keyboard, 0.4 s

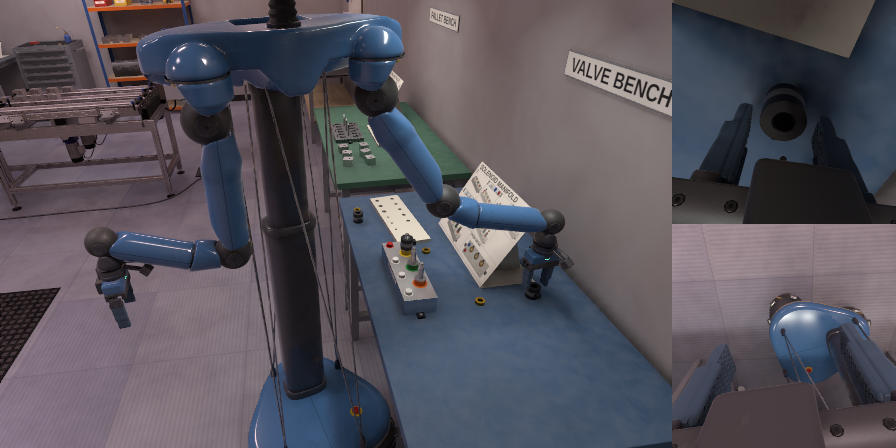R -596 806 911, 0 100 0, -26 0 96, 94. L 599 903 1103, -1 100 0, 97 1 23, 55. Base. Camera 959, -2 52 86, 100 3 0

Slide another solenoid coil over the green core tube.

L> f35
